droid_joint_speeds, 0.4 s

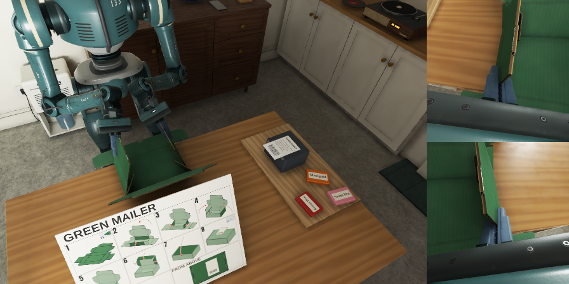R joints 11 7 -42 114 -28 -91 29, 463 -98 894, 72 -21 -66, 0 -95 30, 2. L joints 14 8 -44 113 -27 -92 32, 465 95 894, 72 22 -66, 0 -95 -31, 2. Torso joints 436. Base. Camera 1191 -118 1688, -59 33 -74, 45 89 4

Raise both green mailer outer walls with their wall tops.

[-0.01, 0.00, 0.01, 0.01, 0.01, 0.01, 0.01, 1.00, -0.02, 0.01, 0.02, 0.02, 0.01, 0.02, 0.02, 1.00, 0.000, 0.000, 0.000, 0.000]
